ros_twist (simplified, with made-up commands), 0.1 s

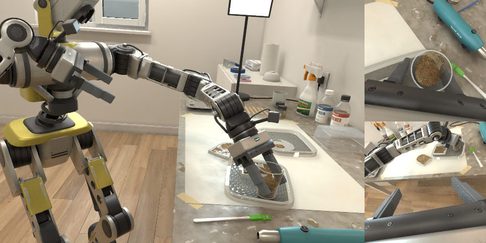R 354 -20 217, 35 78 -52, 87 -48 -13, 110. L 700 200 35, 71 0 -71, 0 -100 0, 65. Camera 948 -367 381, -66 67 -34, 70 71 6

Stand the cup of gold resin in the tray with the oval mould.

right_twist: {linear: {x: 0.000, y: 0.000, z: 0.000}, angular: {x: 0.00, y: 0.00, z: 0.00}}
right_gripper: {position: 0.110}
left_twist: {linear: {x: 0.000, y: 0.000, z: 0.000}, angular: {x: 0.00, y: 0.00, z: 0.00}}
left_gripper: {position: 0.064}
